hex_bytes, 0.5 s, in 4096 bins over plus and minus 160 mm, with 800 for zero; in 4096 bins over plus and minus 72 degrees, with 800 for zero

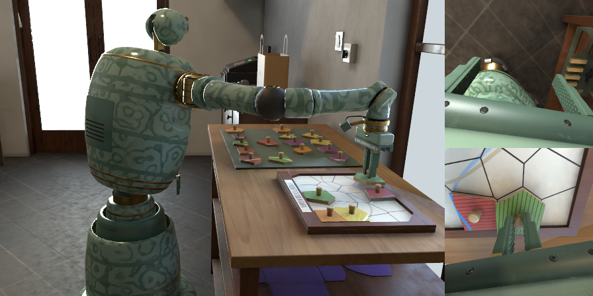R 423 384 1110, 0 100 0, -26 0 97, 14. L -258 752 1840, 0 100 -1, 100 0 -9, 110. Base. Camera 1243, 0 28 96, 100 -2 0

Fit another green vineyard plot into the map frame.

7F67EC8B4800800800FF5800800800800800800000800800800
